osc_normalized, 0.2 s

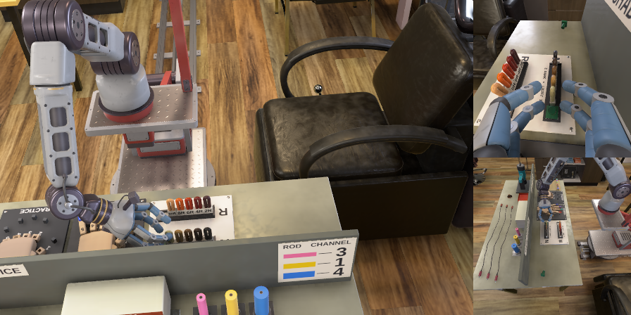R 815 133 70, -7 76 -64, 100 9 0, 32, tips 18 -23 146, 18 24 147, -18 20 146, -18 -21 146. Camera 1620 322 1077, -72 1 -69, 6 100 -5

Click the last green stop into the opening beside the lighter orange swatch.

[0.010, 0.166, 0.145, 0.043, 0.004, -0.053, 0.50, 0.000, 0.000, 0.000, 0.000, 0.000, 0.000, 0.000, 0.008, 0.002, 0.000, 0.000, 0.000]
